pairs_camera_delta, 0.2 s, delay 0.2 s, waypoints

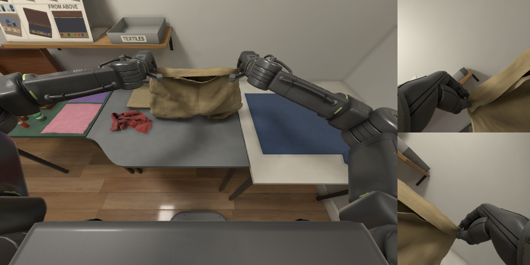R 169 -262 545, 0 -1 100, 0 -100 -1, 0, tips 13 34 105, 18 48 106, 4 46 108, -10 38 102, -23 40 92. L -184 -262 545, 0 -2 100, 0 100 2, 0, tips 12 -31 105, 19 -44 106, 3 -43 107, -11 -38 102, -23 -40 92. Base. Head 0 54. Camera 634, 0 -58 -81

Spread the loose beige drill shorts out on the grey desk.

R: position x=+0 y=+74 z=+19 rotation rx=-4.5 ry=+0.0 rz=+0.0 thumb thumb_x=+5 thumb_y=+35 thumb_z=-21 index index_x=-2 index_y=-22 index_z=-10 middle middle_x=+0 middle_y=-15 middle_z=-8 ring ring_x=+0 ring_y=+1 ring_z=+0 little little_x=+0 little_y=+1 little_z=+0 | L: position x=+0 y=+75 z=+19 rotation rx=-7.6 ry=+0.0 rz=-0.2 thumb thumb_x=+5 thumb_y=-36 thumb_z=-20 index index_x=-4 index_y=+23 index_z=-12 middle middle_x=+1 middle_y=+14 middle_z=-8 ring ring_x=+0 ring_y=-2 ring_z=+1 little little_x=+0 little_y=-1 little_z=+0 | base forward=+0 left=+0 turn_left=+0.0 | head pan=-0.5 tilt=-0.6
